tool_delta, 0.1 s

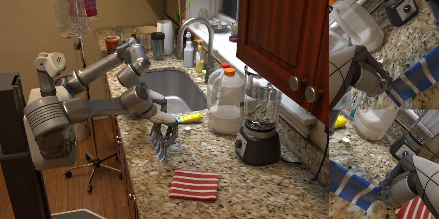R -13 731 1207, 1 100 0, 97 -1 23, 0, tips 17 40 134, 25 51 135, 7 51 135, -11 51 132. L -48 730 1377, 1 100 0, -99 1 -16, 0, tips 17 -41 135, 26 -52 135, 3 -50 134, -11 -50 131. Camera 1730, -1 44 90, 100 3 0

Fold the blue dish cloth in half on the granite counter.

R499524519499500500500t505538481i493479489m498488493 L499477520500500500500t505460479i492522488m503510494r500499501
